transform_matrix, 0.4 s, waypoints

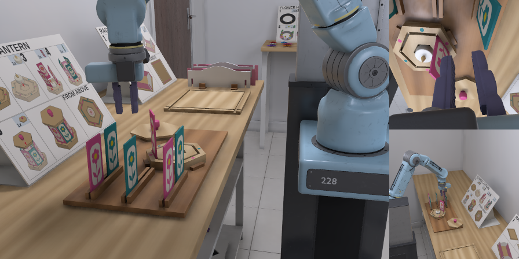R 279 -432 155, -1 0 -100, 29 -96 0, 18. Camera 968 -120 356, -91 -25 -32, -25 97 -3
matrix: 0.957 0.290 -0.007 0.279 0.290 -0.957 0.001 -0.432 -0.007 -0.003 -1.000 0.155; gripper: 0.018

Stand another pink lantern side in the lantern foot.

matrix: 1.000 0.008 -0.005 0.370 0.008 -1.000 0.001 -0.465 -0.005 -0.001 -1.000 0.136
